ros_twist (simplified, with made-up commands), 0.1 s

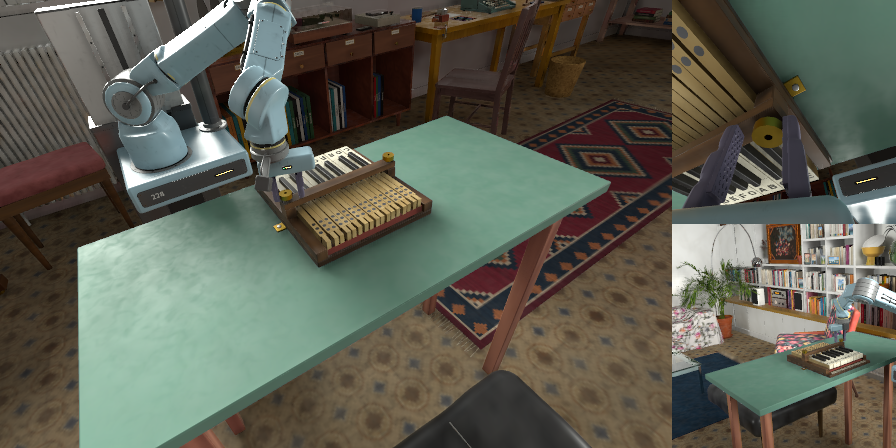R 523 167 92, -1 -1 -100, -33 -95 1, 38. Base. Camera 1094 -16 479, -68 37 -63, 52 85 -8

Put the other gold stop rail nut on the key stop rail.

twist: {linear: {x: -0.006, y: -0.029, z: 0.001}, angular: {x: 0.00, y: -0.01, z: 0.42}}
gripper: {position: 0.038}
cmd_vel: {linear: {x: 0.000, y: 0.000}, angular: {z: 0.00}}
